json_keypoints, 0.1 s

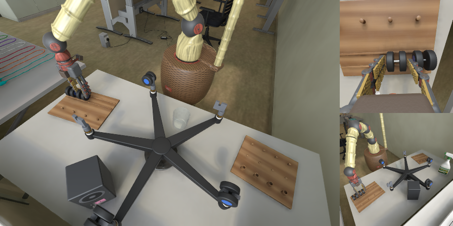R 667 -228 65, 0 0 -100, 45 -89 0, 59. Base. Camera 790 539 679, -48 -41 -78, -70 71 6
{"arm": {"points": [666.8, -228.9, 185.4, 648.8, -193.2, 65.6, 684.3, -263.6, 65.2]}, "base": [0.0, 0.0, 0.000]}

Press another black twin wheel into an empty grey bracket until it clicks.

{"arm": {"points": [667.4, -228.7, 185.5, 658.5, -210.8, 65.6, 676.0, -245.6, 65.5]}, "base": [0.1, -0.1, 0.000]}
